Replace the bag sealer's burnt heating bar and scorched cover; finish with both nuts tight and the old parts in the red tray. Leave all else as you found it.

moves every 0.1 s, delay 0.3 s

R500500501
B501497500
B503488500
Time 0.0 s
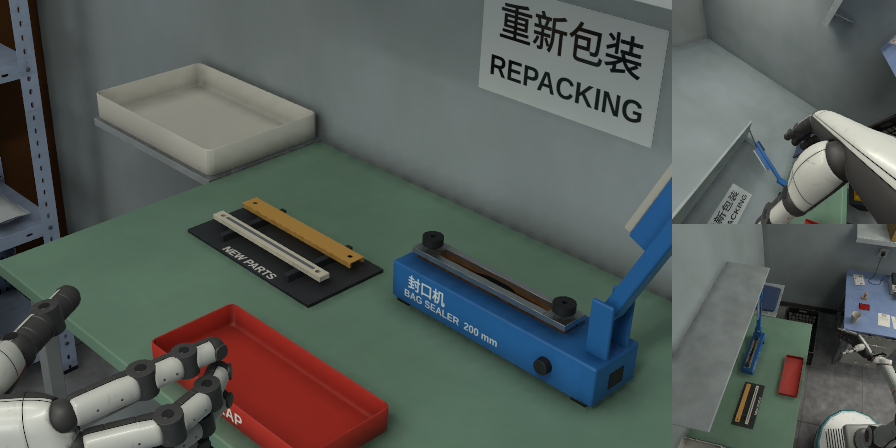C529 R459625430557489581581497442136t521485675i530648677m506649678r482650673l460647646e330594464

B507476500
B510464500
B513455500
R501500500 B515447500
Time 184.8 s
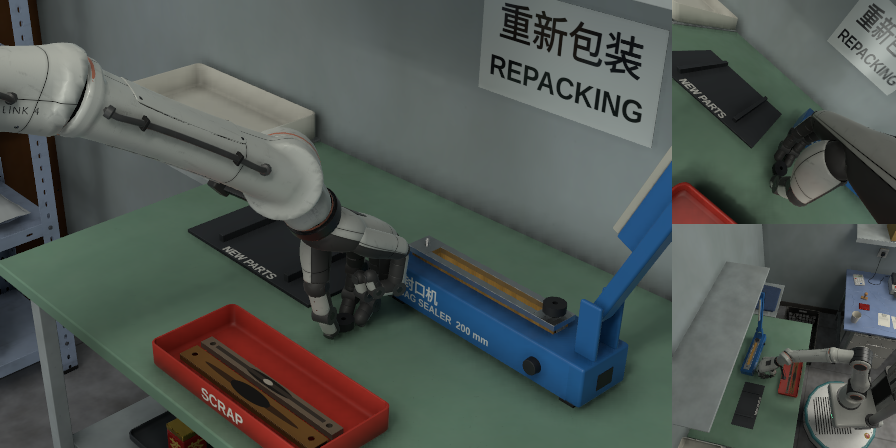C529 R503693540500600500565500576024t522544677i534589678m509589678r486557594l470556585e412583456

Rt502514496i499496498m499495497r500500496l501500496
Rt502514496i499494498m500494497r500500496
Rr500500496l501501496
Rt501512497m500494498r500500496l501501496
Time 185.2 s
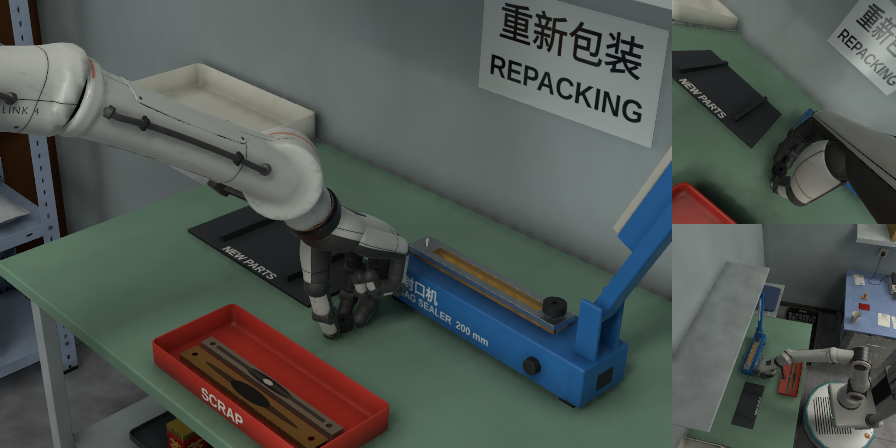C529 R503693540500600500565500576021t521544677i534586678m509586678r486557594l470556585e412583456

Rr500500496
Rr500501496l500501497
R500498499r499501496l500501497
R500489500
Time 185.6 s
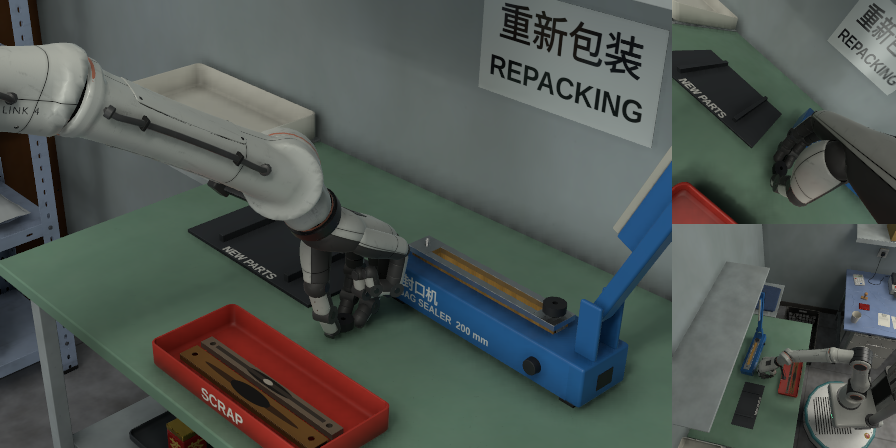C529 R503693540500600500565500576019t522546676i534586678m509586678r486557588l470557579e412583456

R502479501r499501496l500501497
R507470505
R514465509500499500500
R525462517500498500500r500502498l500501499
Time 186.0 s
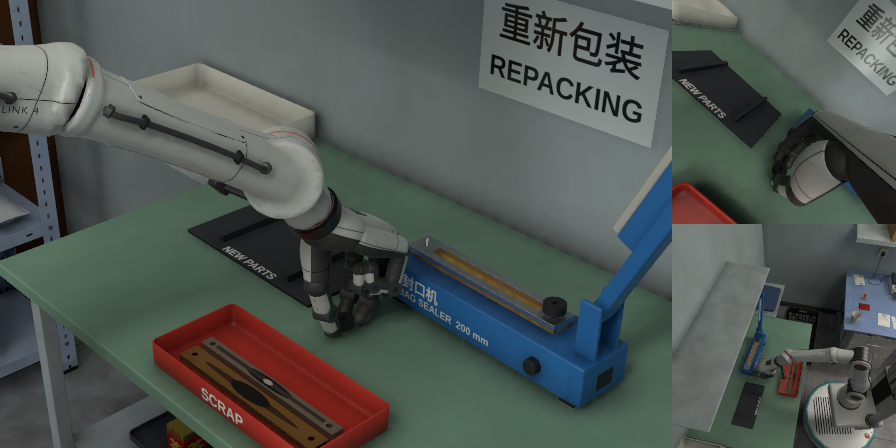C529 R503690541500600500565500576019t522545676i534586678m509586678r486558583l470558575e411582455

R534460524500497500500
R537460527500497500500
R536462526501497500500
R532466523501497500500
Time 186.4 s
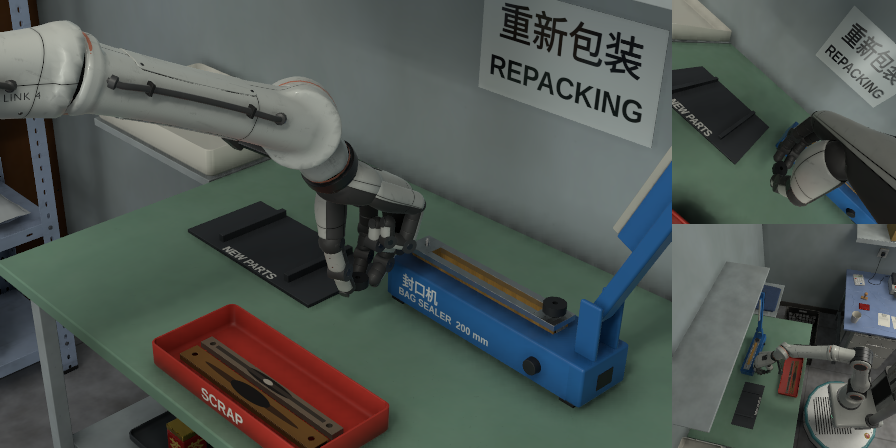C529 R509677545500600500564500577019t522545676i534586678m509586678r486559580l469559573e413583456

R527472519501498499500
R521488514501498499500
R515503510
R508511505
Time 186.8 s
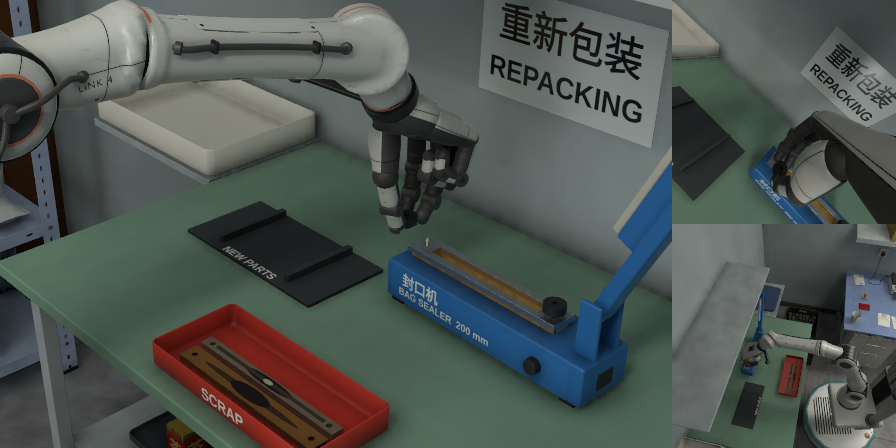C529 R524661556499600499560501580019t522545676i534586678m509586678r486560580l469560573e426589466

R502510501
R499506499
hold
hold
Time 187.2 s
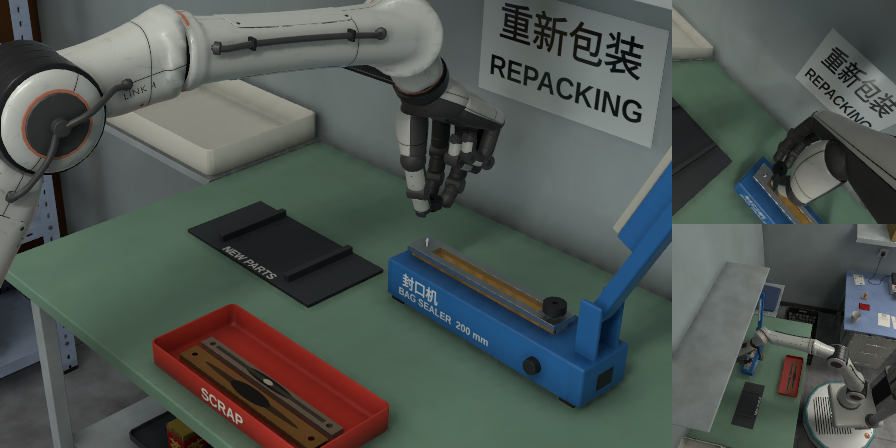C529 R531661561499600500558501581019t522545676i534586678m509586678r486560580l469560573e433594470

hold
hold
hold
hold
R499506500
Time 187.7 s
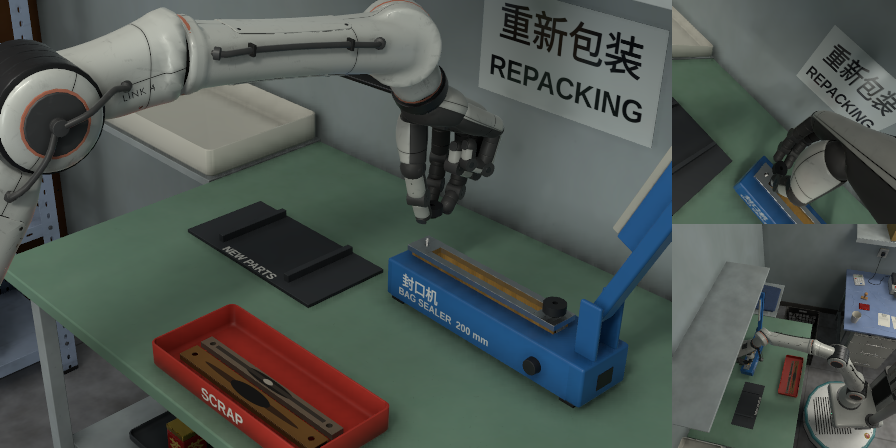C529 R531662561500600500558500581019t522545676i534586678m509586678r486560580l469560573e433593470

R498512501500500499500
R497514501
R497512500
R499510499
R499508499
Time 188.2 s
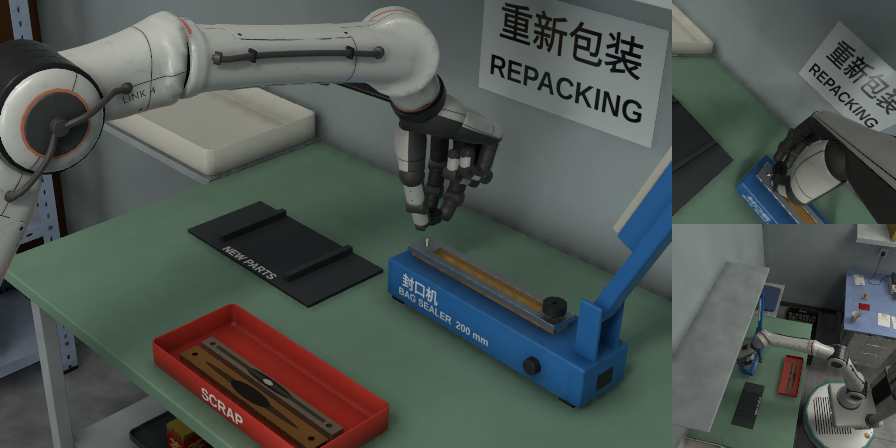C529 R531667562500600500558500581019t522545676i534586678m509586678r486560580l469560573e433593470

R499506499
R499504499
R500502500
R500500500
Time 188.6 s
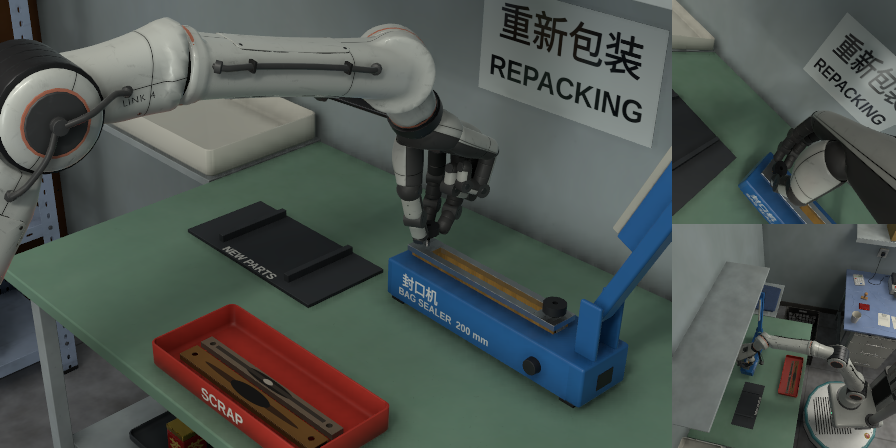C529 R531671562501600500558500581019t522545676i534586678m509586678r486560580l469560573e433593471

hold
hold
R499501499
R499502499500501500500
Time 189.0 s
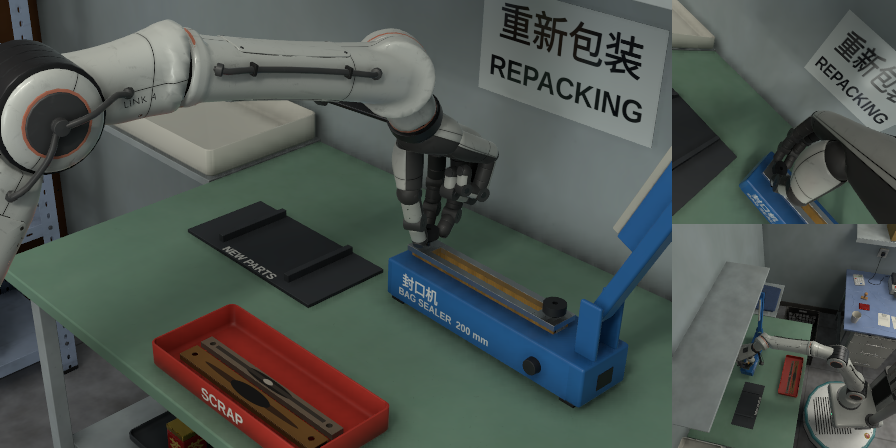C529 R531672562501600500558500581019t522545676i534586678m509586678r486560580l469560573e433594471

R499502499499508500500
R500501499499515499500
R500500500500521499500
R500500500500524499500
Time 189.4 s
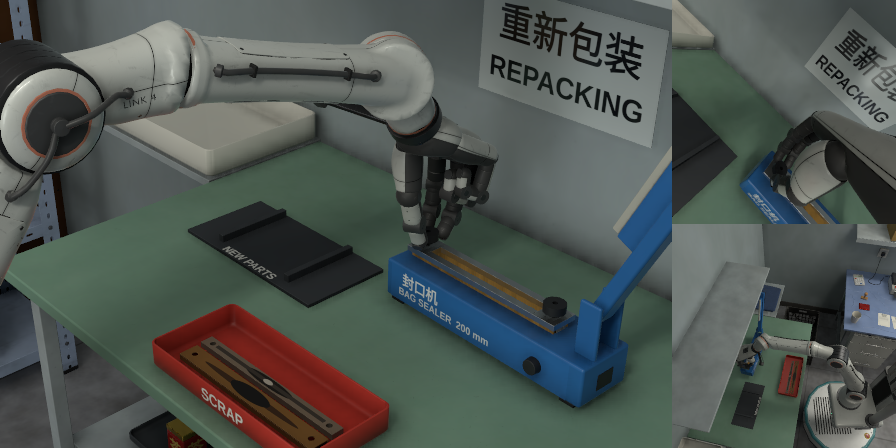C529 R531673562500600500562500578019t521545676i534586678m509586678r486560580l469560573e432593471

R500500500499525499500
R500500499499524499500
R501499499499524499500
R501499500499522499500
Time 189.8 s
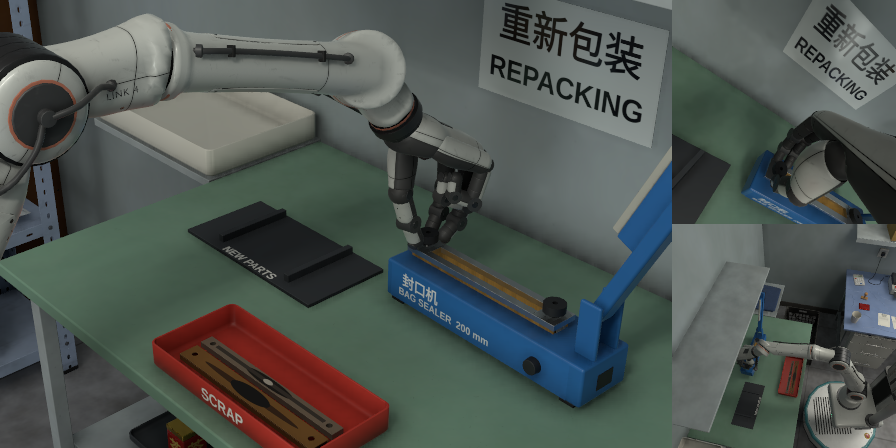C529 R531673562500600500582500557019t521545677i534586678m509586678r486560580l469560573e429592472

R501499499499514499500
hold
Ri498495499m500496499r500501499
hold
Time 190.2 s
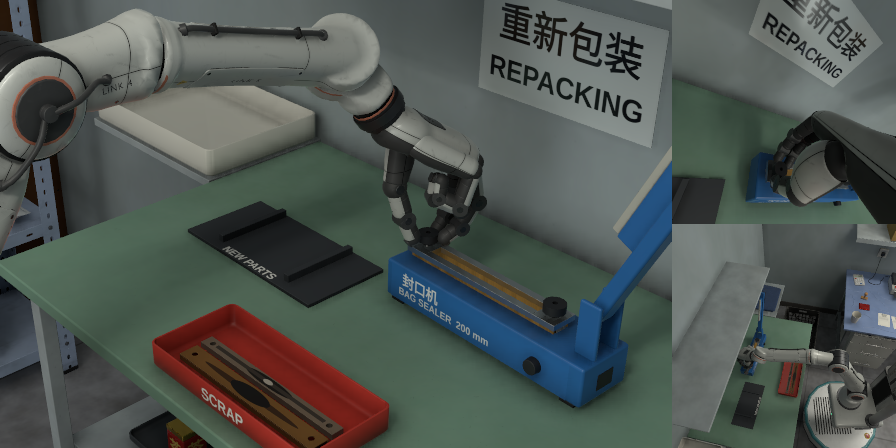C529 R531673562500600500597500525020t521544677i534585678m509585678r486560580l469560573e428593476

Rt501510498i499496499m500497499r500501500
Rt500503499i500498499m500499499r500499500
Rt500499500i501500500m500500499
Rt500499500i500501500m500501500
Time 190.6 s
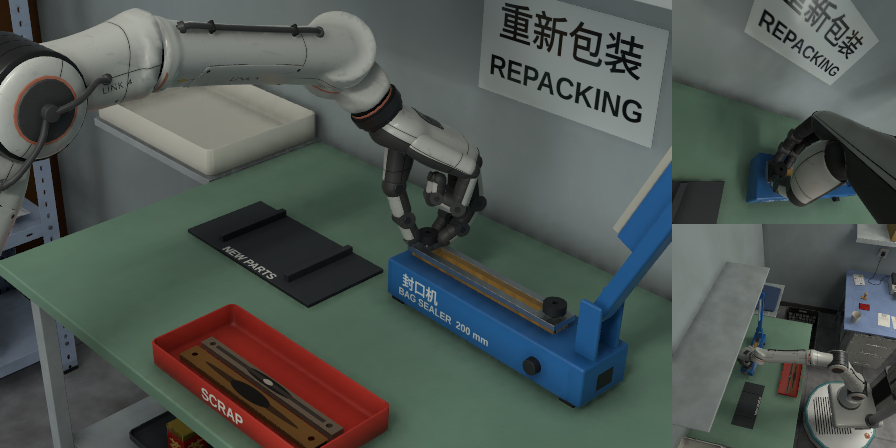C529 R531673562501600499597500525020t521544677i534585678m509586678r486561579l469560573e428593476

Rt500499500i500502500m500502500
Rt500499500i500503500m500503500
Rt500495500i500507500m500507500r500500502l500499502
Rt500495499r500499502l500500504
Rt500497499m500505500r500498508l500499505
R499499500t500501500i500502500r500499506l501497508
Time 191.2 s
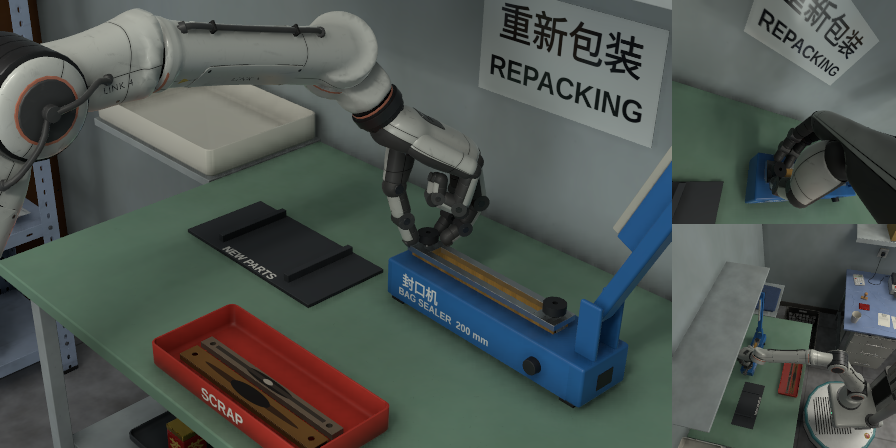C529 R531673562501600499597500525028t521540677i534589678m509590678r486560580l469559573e428593476

R499499500500498500500r500499504
R499499499500488501500r500500503l501499503
R498499497501477501500r500500503l501500502
R491499500502473501500r500500503l501500502
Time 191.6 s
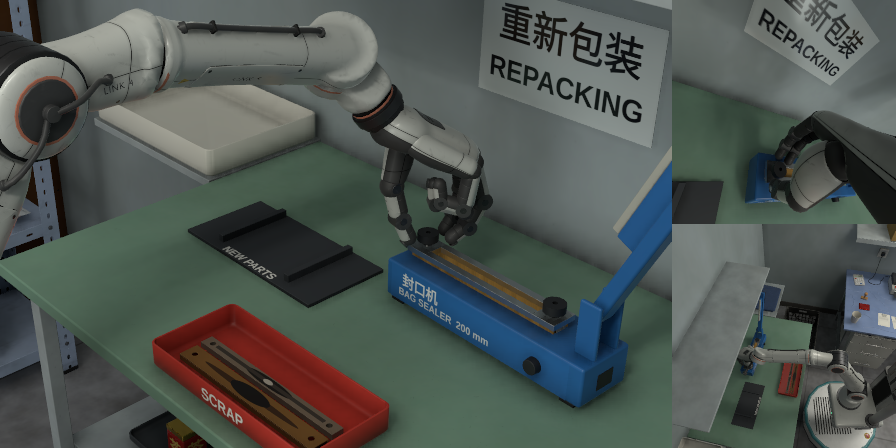C529 R531673562501600499597500525035t521538677i534594678m509594678r486558587l469557580e428593476

R480500505502475500500r500500503
R488501497501483500500r500500503l500499501
R510501478501493501500
R525502479m500492499r500499502
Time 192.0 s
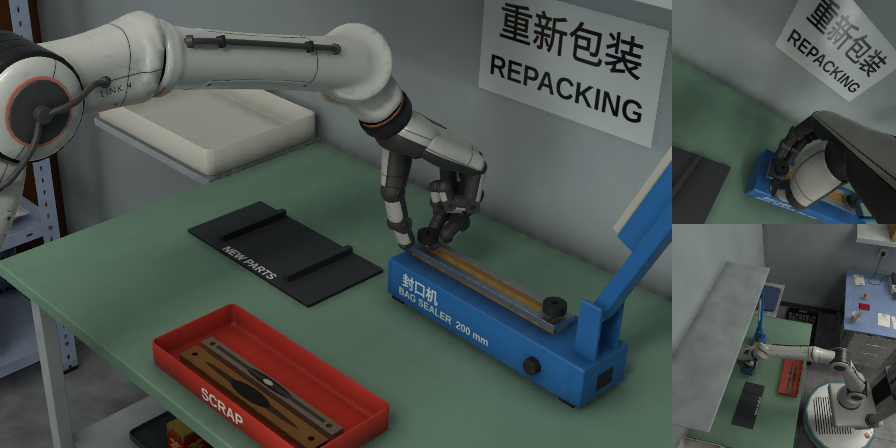C529 R528673562500600499583500555035t521539677i534594678m509596678r486558590l470556583e428592472

R530501499m500494499
R513500521i499495499m500499500
R489499532i500499500
R471498521t503502500m500501500
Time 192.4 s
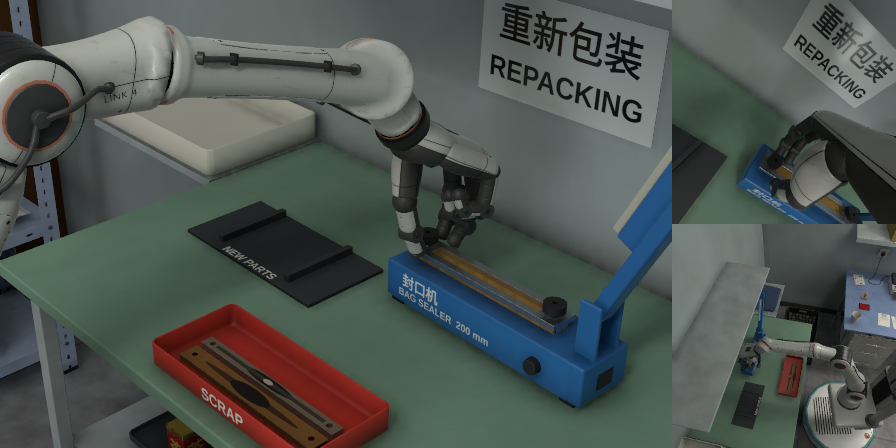C529 R534674558500600500577500564035t521539677i534596678m509594678r486557593l469555584e429591469

R466499501t510509499
R484498479t506507499
R510498466t501501500
R528500476t499500500
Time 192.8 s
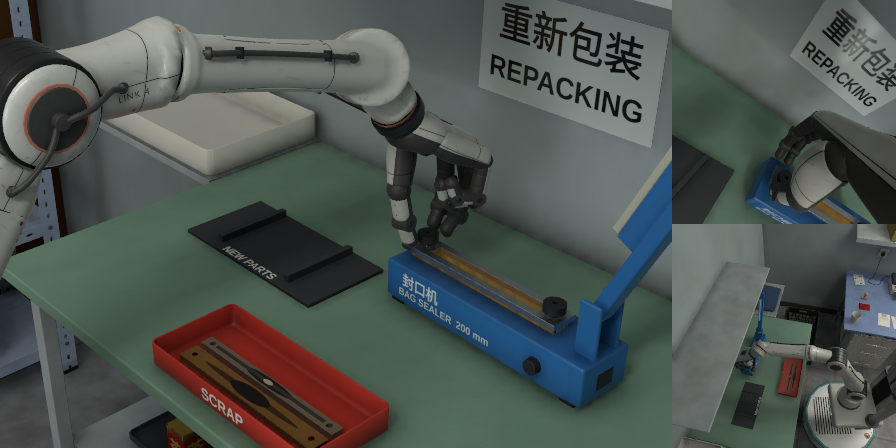C529 R529674566500600500577500564036t520536677i534594678m509594678r486557594l469555584e431594474

R530501499m499493498
R513501521i498496499m500499500
R489499532i499499500
R471498521500500499500t503502500
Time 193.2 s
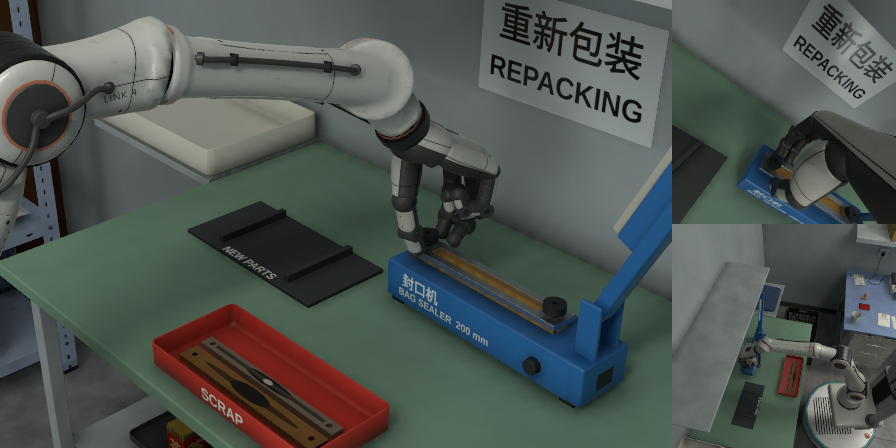C529 R534673558500600501577500564035t522539677i534595678m509595678r486557594l469555584e429591469

R465499501t511509499i501500500
R484498479t506508499
R511498466t501502500
R528501476t499500500
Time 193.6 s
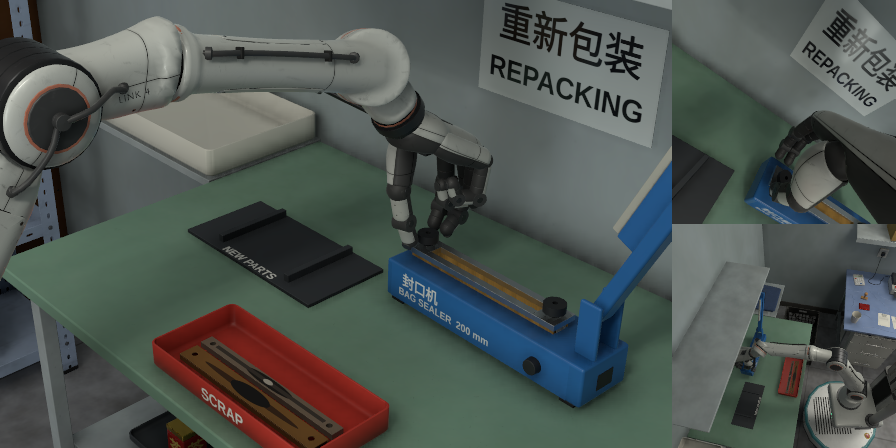C529 R529674566500600500577500564036t520536677i533594678m509594678r486557594l469555584e431594474

R531501499t498499500m499493497
R514500520t499499500i498495499m500499499
R488499532i499499500
R471498521m500501501
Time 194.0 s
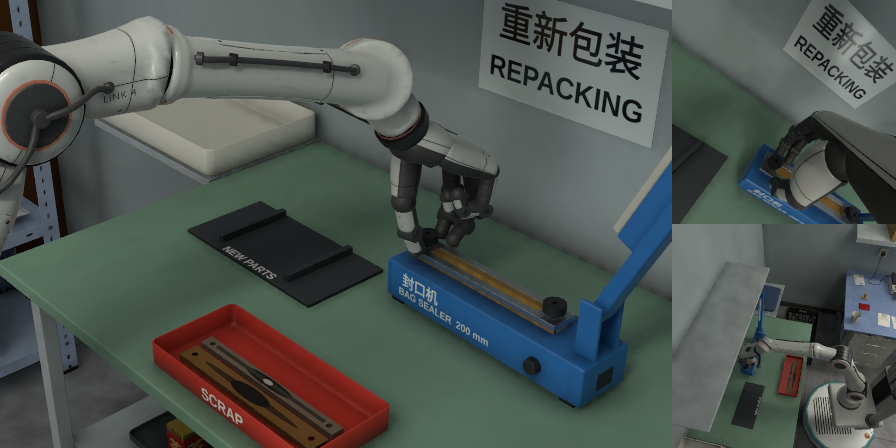C529 R534674558500600500577500564034t522539676i535596678m509594678r486557594l469555584e429591469

R466499501t510509500i500501500
R484498478t505507499
R510498466t501502500
R528500476t499500500
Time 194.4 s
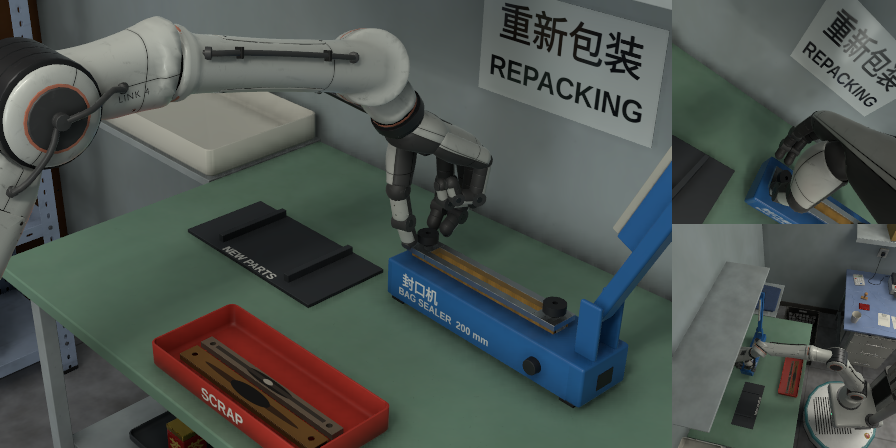C529 R529674566500600500577500564037t520536677i533594678m509594678r486557594l469555584e431594474

R531501499m499493498
R514500521i499495499m500499499
R489499532i500499500
R471498521m500501500
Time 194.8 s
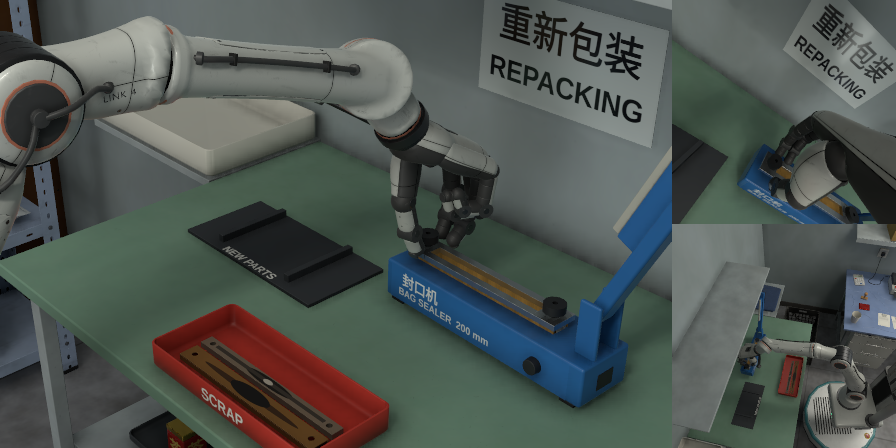C529 R533673558500600500577500564035t522539677i534596678m509595678r486557594l469555584e429591469

R466499501t510509499
R484499479t505507499
R511498466t501501500
R528500475m500495499
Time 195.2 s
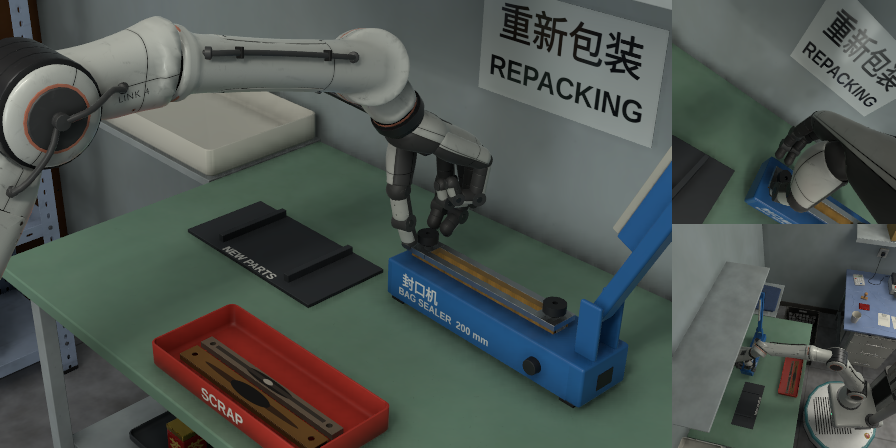C529 R529674566500600500577500564037t520536677i534594678m509594677r486557594l469555584e431594474

R531501499t499499500m500493498
R513500521i499495499m500499500
R489499532i500499500
R471498521
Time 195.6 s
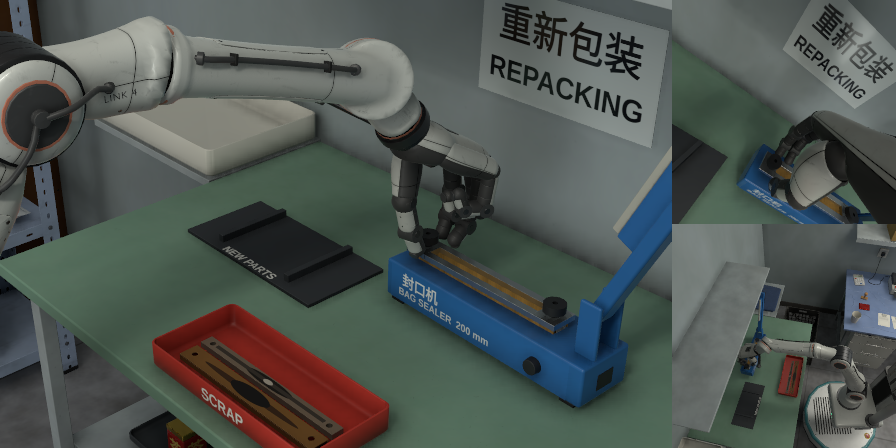C529 R535674559500600500577500564034t522539677i534595678m509594678r486557594l469555584e432593471

R466499500t510510499
R484498478t505508499
R511498466t501502500
R528500476t499500500
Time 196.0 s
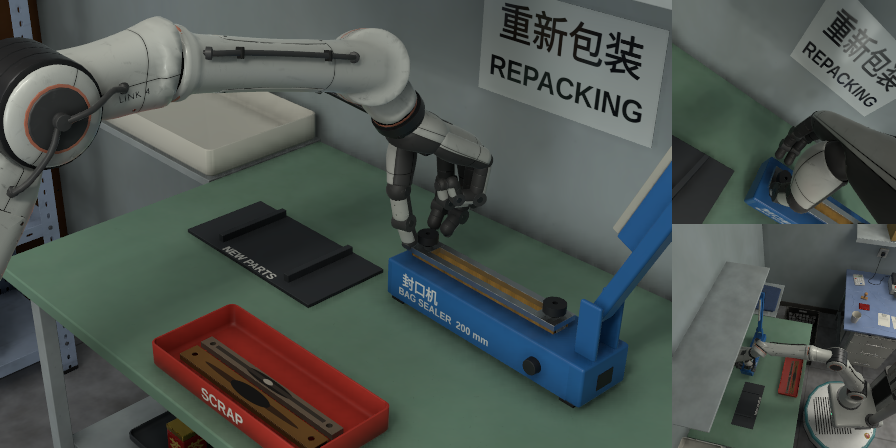C529 R529674566500600500577500564037t520536677i534594678m509594678r486557594l469555584e431594474

R531501499m499493498
R514501521i499495499m500499500
R488499532i500499500
R475498524
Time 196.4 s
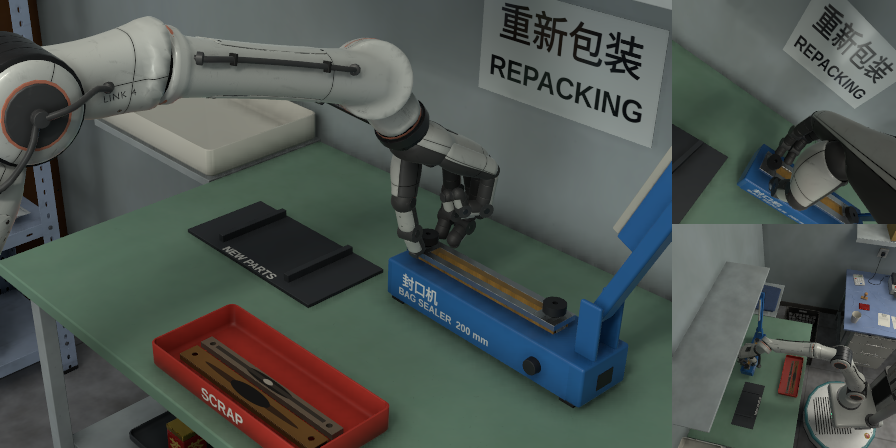C529 R534673558500600500577500564035t522539676i534596678m509595678r486557594l469555584e429591469

R476499508t510509500i500501500
R491499491t507510500
R504499481t501502500
R508499484t499499500
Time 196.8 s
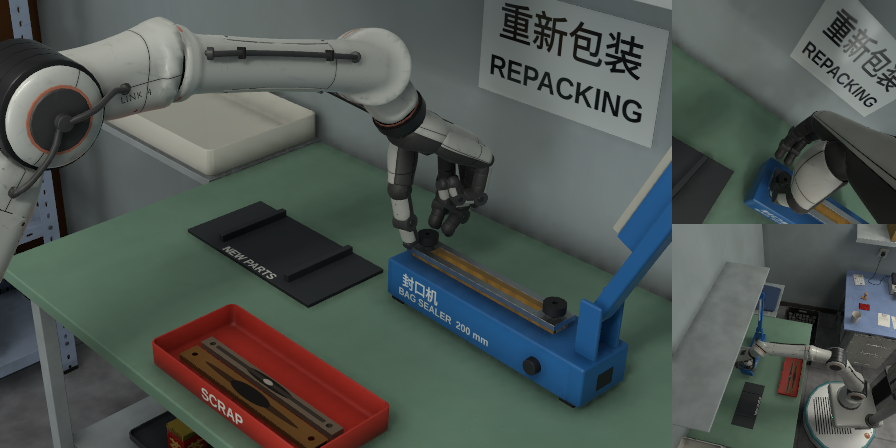C529 R530674567500600500577500564037t520535677i534594678m509594678r486557594l469555584e432595474

R504499493
hold
hold
hold
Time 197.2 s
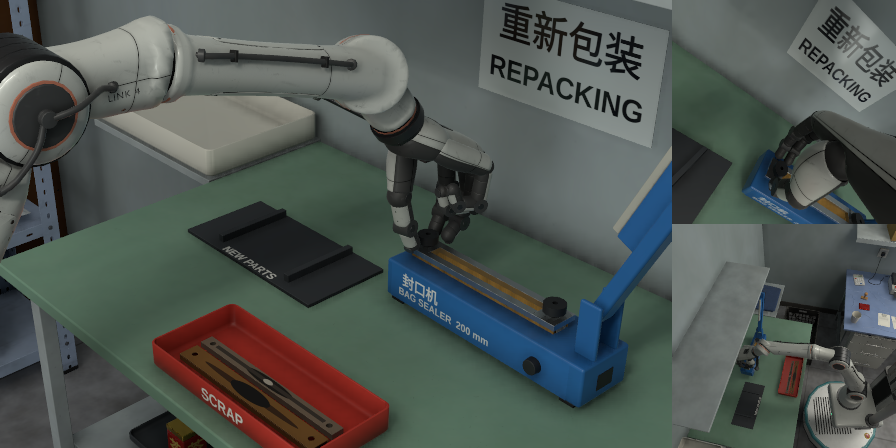C529 R531674562500600500577500564034t522539677i534594678m509594678r486557594l469555584e430592471

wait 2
R486499503
R477499504
R493498489
R517499475m500493498
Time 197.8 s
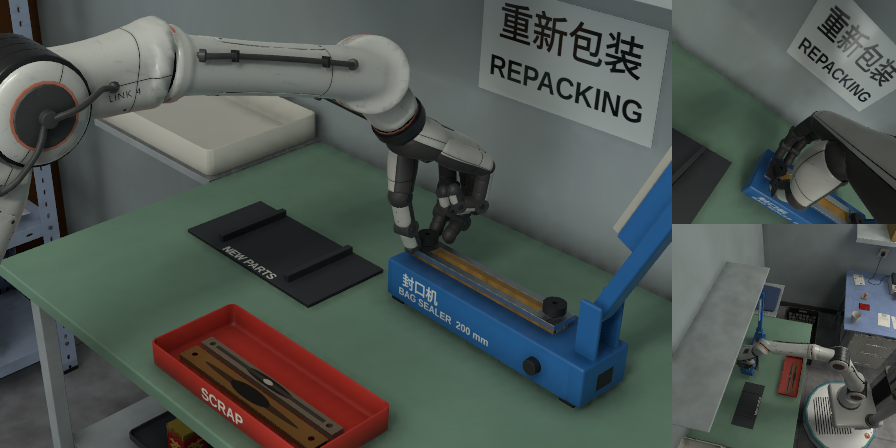C529 R529674562500600500577500564035t522539677i534594678m509595678r486557594l469555584e429592471

R529500486m499489497
R527500507i498494499m499490497
R504500526m500499499
R480499530i500499500m500502500
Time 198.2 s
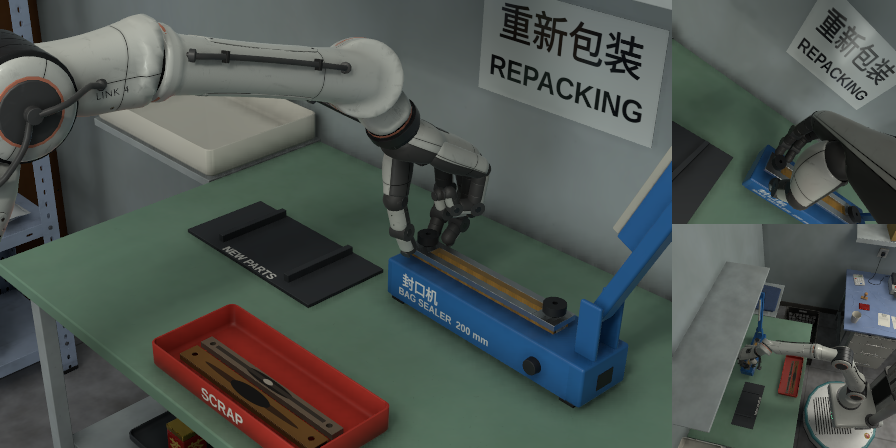C529 R531673558501600500577499564038t522539677i535600679m509596679r486557594l469555584e428590469

R467498514
R471499492t508509499
R495498471t502503500
R519498468t500501500m500498500
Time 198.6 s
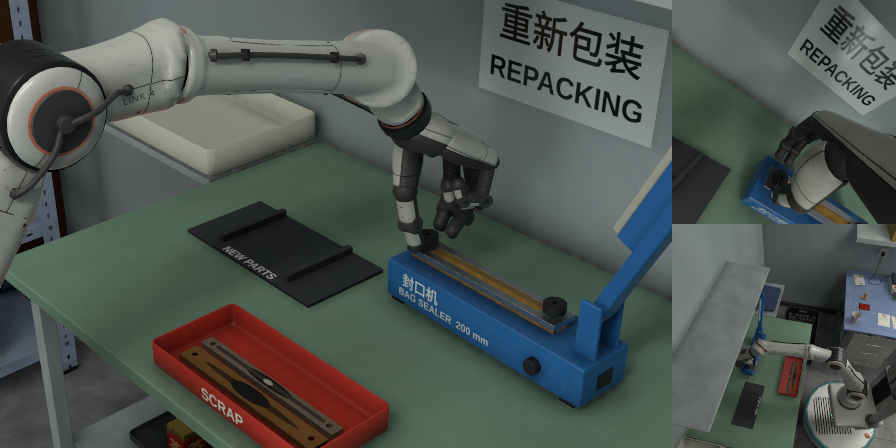C529 R530674566499600500577501564039t518533677i533594678m509594677r486557594l469555584e432595474

R530501484m499490498
R527501507
R504500526i499497499m500499500
R480499530m500501500
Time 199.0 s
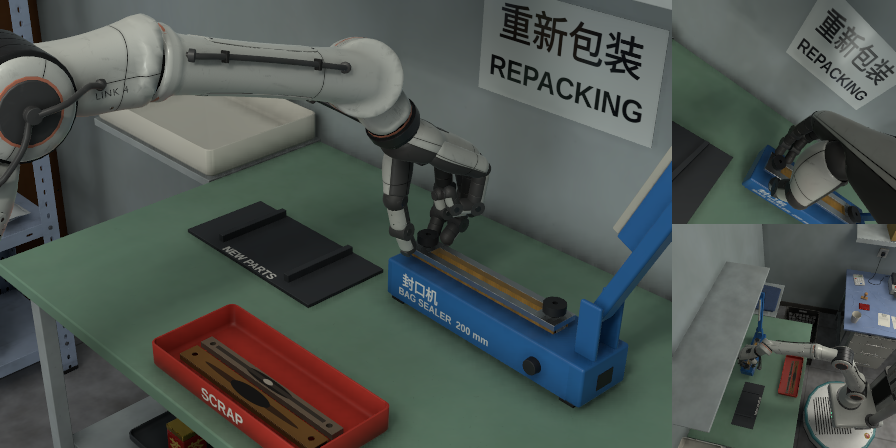C529 R533673558501600500577499564035t522539677i534597679m509594678r486557594l469555584e430592470

R468498514
R471498492t507509499i500501500
R495498471
R519499467t500501500
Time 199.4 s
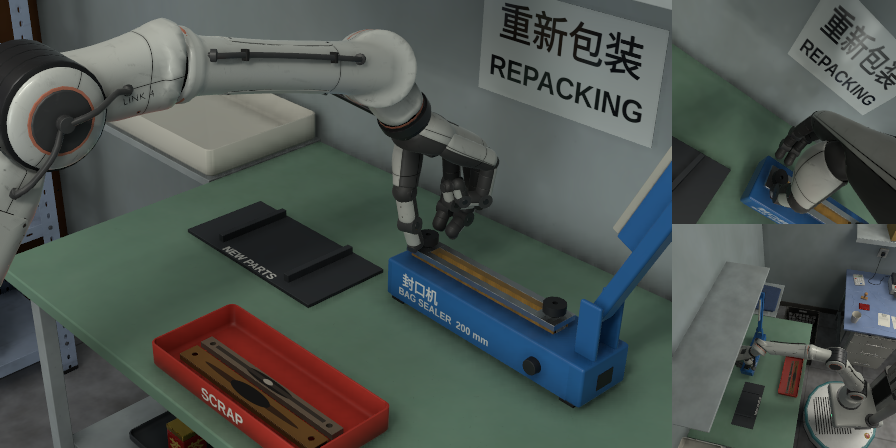C529 R530674566499600500577501564039t518534677i533593678m509594678r486557594l469555584e432595474

R530501484t499499500m499491497
R526501508t499499500i499493499m500496499
R505501527m500499500
R481499530i500499500
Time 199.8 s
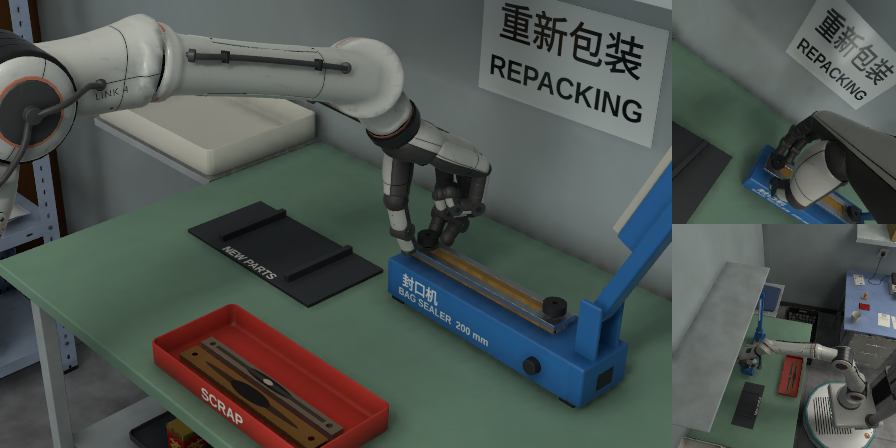C529 R531673557501600501577499564037t522539677i535600679m509595678r486557594l469555584e427590469

R467498513m500501500
R470498491t508510499
R495498472
R519499468t500501500
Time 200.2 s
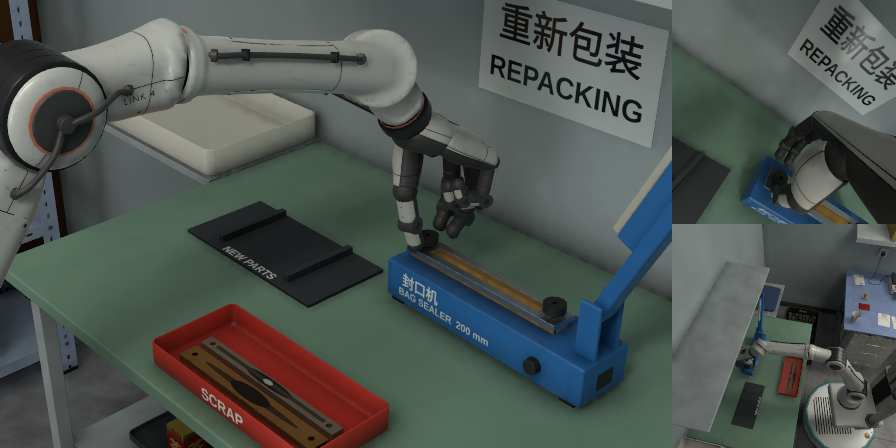C529 R531674566499600500577501564039t518533677i534594678m509594678r486557594l469555584e432595474

R530501484m499490498
R527501507t499499500m500495499
R504501526m500499500
R480499530
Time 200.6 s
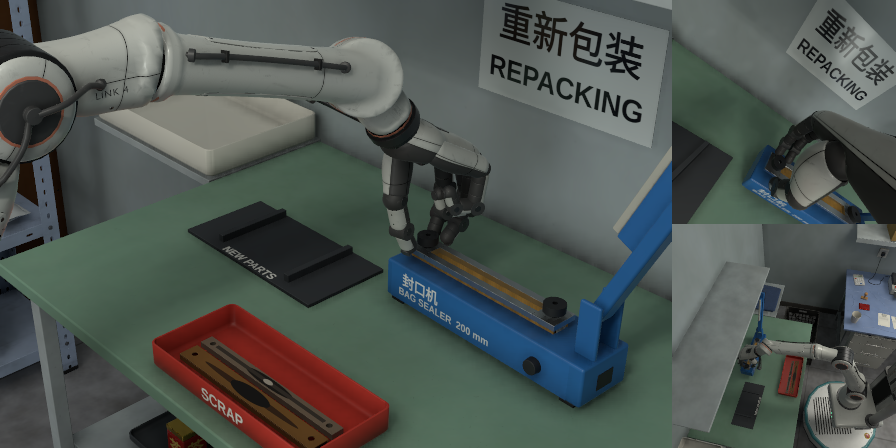C529 R533673558501600501577499564035t522539676i534597678m509595678r486557594l469555584e430592470

R467498514m500501500
R471498492t509509499
R495498472t502503500
R519499468
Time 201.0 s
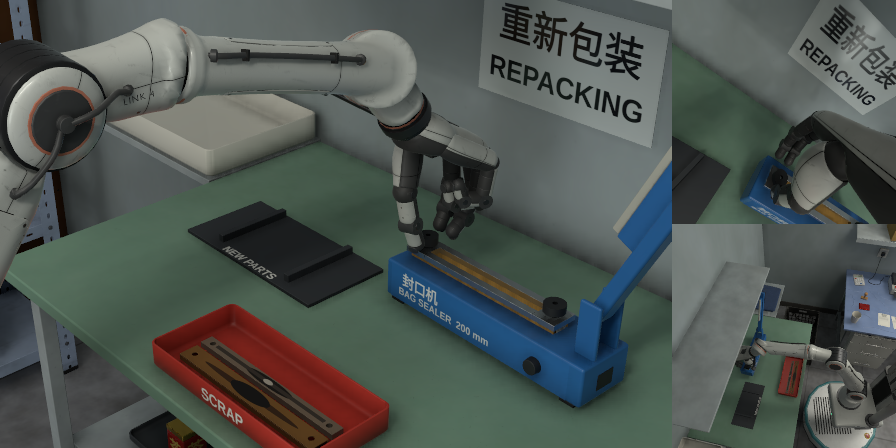C529 R531674566499600500577501564039t518533677i534594678m509594678r486557594l469555584e432595474

R530501484t499500500m499490497
R527500507
R504500526m500499500
R481499530m500501501
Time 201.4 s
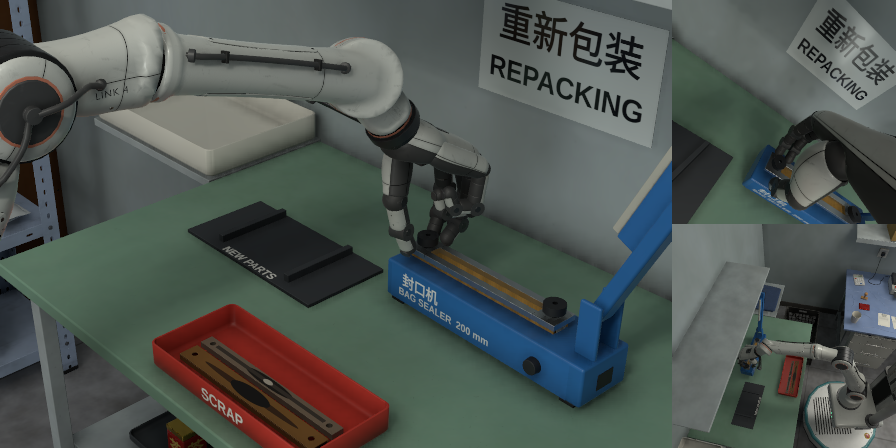C529 R531673558501600500577499564037t522539677i535600679m509596678r486557594l469555584e427590469

R468498513t506504500
R470498492t510509500
R494498472t503503500
R519499468t500501500
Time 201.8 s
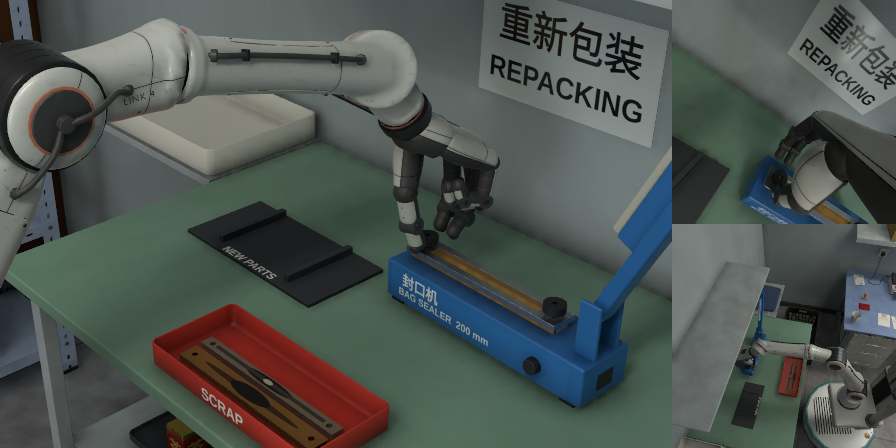C529 R531674566499600500577501564040t517533677i534594678m509594678r486557594l469555584e432595474

R530501484t499500500m499490497
R528501506m500493498
R505500526m500499500
R482499531m500501500
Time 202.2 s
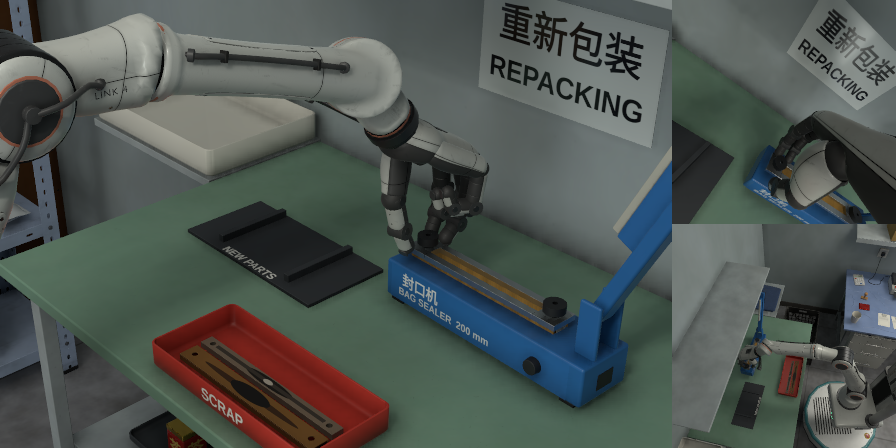C529 R531673558501600501577499564037t522539677i535600679m509596679r486557594l469555584e427590469

R475498519
R480499502501499500500t512509499
R495499486500491500500t504505499
R506500481500483500500t500501500
